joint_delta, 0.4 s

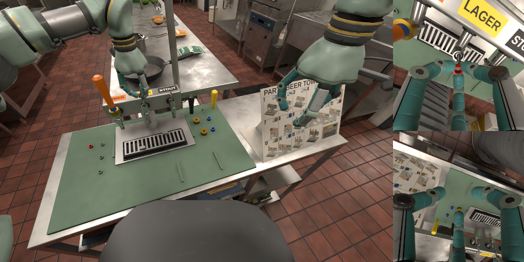R joints 131 49 -102 118 -97 117 108, 376 -229 1145, 0 0 -100, -17 99 0, 45, tips 0 -31 146, 26 16 146, -26 15 146. L joints 107 31 -97 78 -115 116 -4, 572 196 1059, 0 0 -100, 98 -20 0, 11, tips 0 13 146, 12 -7 145, -12 -7 146. Torso joints 350. Base. Head 0 48. Camera 105 -1 1383, 67 0 -75, 0 -100 0

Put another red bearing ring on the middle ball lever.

R500500500500500500500501t500501500i500500500m500500500 L464507505520490466529489t500495498i494503497m507504497 B500500500
